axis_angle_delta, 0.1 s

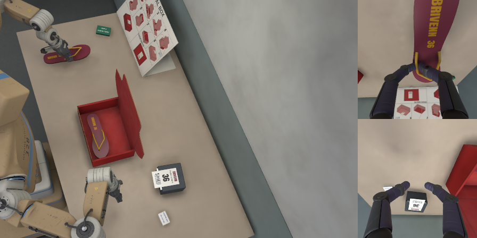R 397 -283 155, 25 0 -97, -1 100 0, 32, tips 0 -25 146, 0 24 146. L 361 422 85, 37 1 -93, -4 100 0, 0, tips 0 8 145, 0 -8 146. Base. Camera 234 -586 1760, 29 30 -91, 93 -32 19

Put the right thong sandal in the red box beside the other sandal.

right position: 0.0 0.0 0.0; gripper: 3.1; thumb: 0.0 0.0 0.0; index: 0.0 0.0 0.0
left position: -0.2 0.0 3.9; rotation: 0.40 0.88 0.26 0.2; thumb: 0.0 -2.5 -1.5; index: 0.0 3.7 -2.5
